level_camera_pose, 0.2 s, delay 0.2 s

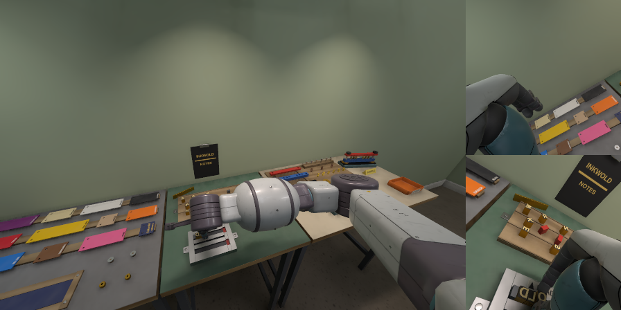R -109 554 391, 0 100 -2, -15 2 99, 3, tips 21 40 153, 24 74 155, 9 55 86. L -508 119 182, 0 100 0, 35 0 -94, 119, tips 22 14 152, 30 -130 154, 6 -130 154. Camera 597, 0 48 88, 100 0 0
R473638348500600498485502599003t500500500i500500500m500500500 L373530295500600500535500406119t500500500i500500500m500500500

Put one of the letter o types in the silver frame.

R473639347498600503486497599000t502505499i501496499m500500501
